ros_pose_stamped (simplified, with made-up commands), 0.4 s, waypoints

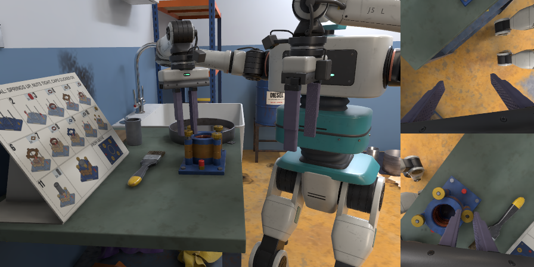R 426 -253 110, 4 8 -100, 87 -49 0, 27. L 443 66 144, 0 0 -100, -100 1 0, 106. Base. Camera 1063 267 331, -77 -58 -27, -59 80 -2
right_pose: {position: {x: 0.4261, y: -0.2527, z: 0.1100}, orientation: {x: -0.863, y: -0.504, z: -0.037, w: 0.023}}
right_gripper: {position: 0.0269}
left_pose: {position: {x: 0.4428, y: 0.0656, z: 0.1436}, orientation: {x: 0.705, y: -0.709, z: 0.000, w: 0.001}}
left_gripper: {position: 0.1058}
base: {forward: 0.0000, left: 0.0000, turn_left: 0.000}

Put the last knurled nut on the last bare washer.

right_pose: {position: {x: 0.4261, y: -0.2527, z: 0.1060}, orientation: {x: -0.863, y: -0.503, z: -0.035, w: 0.023}}
right_gripper: {position: 0.0000}
left_pose: {position: {x: 0.4423, y: 0.0655, z: 0.1437}, orientation: {x: 0.700, y: -0.714, z: 0.000, w: 0.000}}
base: {forward: -0.0001, left: 0.0000, turn_left: 0.000}
